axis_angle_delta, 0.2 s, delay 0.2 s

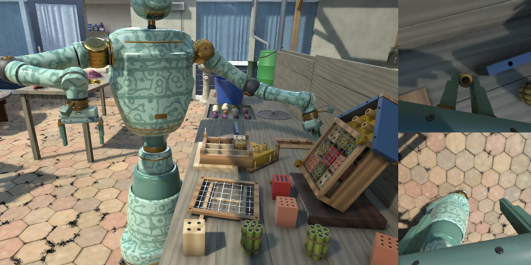R 346 -330 164, 0 0 -100, -20 -98 0, 110. L 487 645 62, 38 24 -90, 53 -85 0, 19. Base. Camera 1301 -296 514, -87 37 -34, 39 92 1

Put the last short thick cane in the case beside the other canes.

left position: 0.0 0.1 3.0; gripper: 1.1
base: 0.0 0.0 0.0
